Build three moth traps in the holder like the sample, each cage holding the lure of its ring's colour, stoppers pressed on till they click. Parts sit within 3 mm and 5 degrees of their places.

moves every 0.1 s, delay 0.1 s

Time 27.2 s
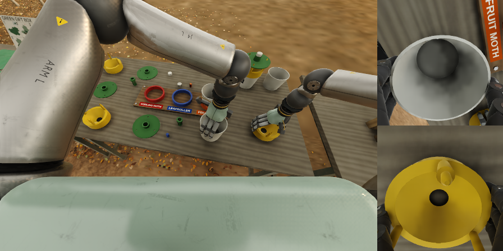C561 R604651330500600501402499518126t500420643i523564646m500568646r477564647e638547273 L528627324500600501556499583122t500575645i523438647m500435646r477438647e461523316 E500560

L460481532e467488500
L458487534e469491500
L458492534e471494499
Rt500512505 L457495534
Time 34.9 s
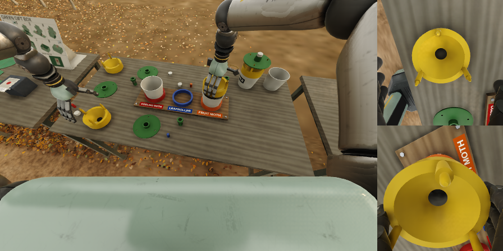C561 R535620376500600501450500413126t500419642i523563647m500566647r477563647e576523317 L372627347500600501538499592126t500586639i523416640m500416640r477416641e368534275 E500560

R501503499
R501504499
R501504498
R501503498
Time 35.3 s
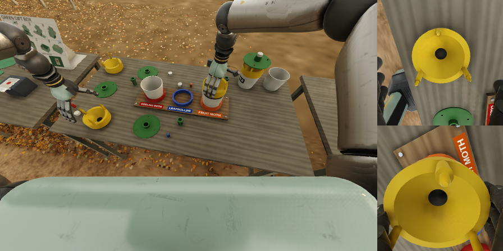C561 R535622377499600500449500414126t500419642i523563647m500566647r477563647e576524317 L372627347500600501538499592126t500586639i523416640m500416640r477416641e368534275 E500560

R501503498
R501503499
R501504499
R501504499
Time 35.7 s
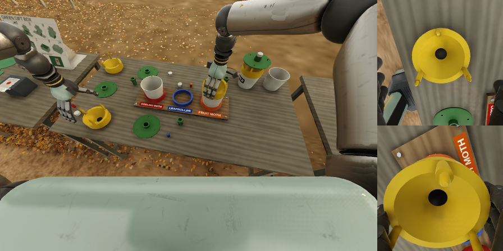C561 R535624377499600500449500414126t500419642i523563647m500566647r477563647e576525317 L372627347500600501538499592126t500586639i523416640m500416640r477416641e368534275 E500560

R502503498
hold
hold
R501500499
hold
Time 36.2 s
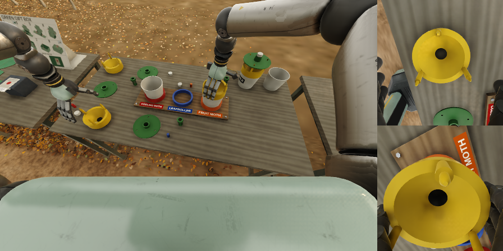C561 R535625377499600500449500414126t500419642i523563647m500566647r477563647e577526318 L372627347500600501538499592126t500586639i523416640m500416640r477416641e368534275 E500560

Rt500506503i500495501m500495501r500497500 L501502499
R501499499t500501500i500499500m500499500r500499500 L500508499
Rt500499500i500501500m500501500r500501500 L500516499
L501523500e501516508
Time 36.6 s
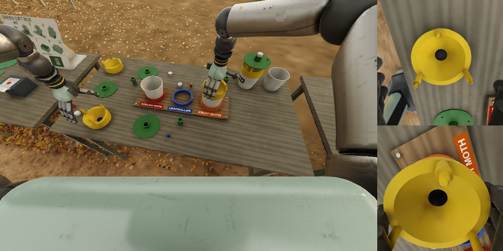C561 R535625377499600500449500414126t500418641i523564647m500567646r477563647e576526318 L372629347500600501538499592126t500586639i523416640m500416640r477416641e368534276 E500560

Rt500499500i500501500m500501500r500501500 L501529500e500521507
Ri500501500m500501500r500501500 L500534498e501521508
R501496498500500501500t500497497i500505500m500504500r500505500 L501533498t500496502i500501501m500503502r500504502e502518508
R501490498t500496496i500512499m500510498r500512499 L501527499t500492504i500505503m500507504r500507504e503516508
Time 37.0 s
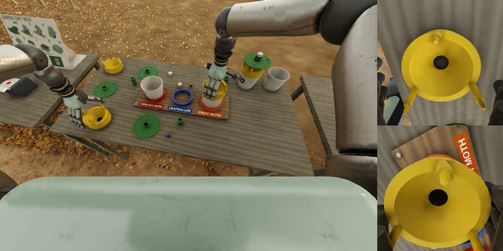C561 R535625377499600501449500414126t500416641i523565647m500569646r477565647e576526317 L372643347500600500538500592126t500586639i523416640m500416640r477416641e368542278 E500560

R501481499t500495496i500515496m500511496r500515496 L501519499t500489506i500508506m500510506r500510506e501513504
R501470499t500498499m500508497 L501511499t500490504i500511505m500511504r500511504
R505463498t500501501 L500505498t500492503i500511504m500511503r500511503
R514461497t500503502i500502499 Lt500498500i500512501m500510501r500511500
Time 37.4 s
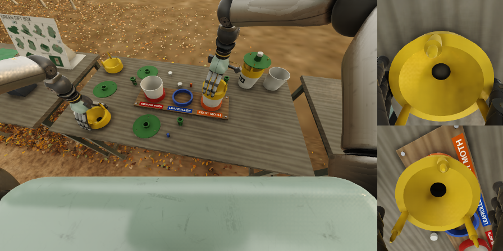C562 R535615376498600501450500414126t500412638i523580643m500580643r477579643e577522316 L372651347501600501538499592126t500576644i523425646m500427646r477428646e368547279 E500560

R526471495t500505503i500499501m500499501r500499501 Lt500508497i500510501m500501501r500510500
R540487492t500502501i500501499m500501499r500501499e523489489 Li500505500r500504500
R551500491t500501501 Li500501500r500498500
R555506491r500502499 Lt500493504m500505501r500501501
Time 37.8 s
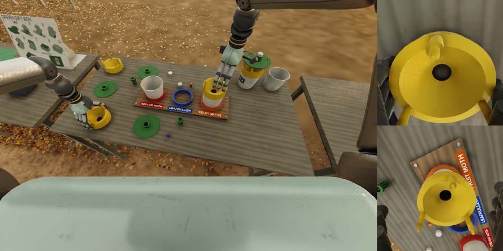C561 R549605374498600501450500414126t500416640i523581643m500581643r477580643e585514311 L372651347501600501538499592126t500582641i523435647m500429647r477436646e368547279 E500560

R554508490t500501500 L501496500t500486506i500501500m500508501r500505501
R553507490 L501492499t500484507i500502501m500508501r500507501
R553507490500500499500 L503487498500498500500t500487505i500504501
R553508490e528511488 L510481496500495500500t500488504i500507501m500508501r500509501
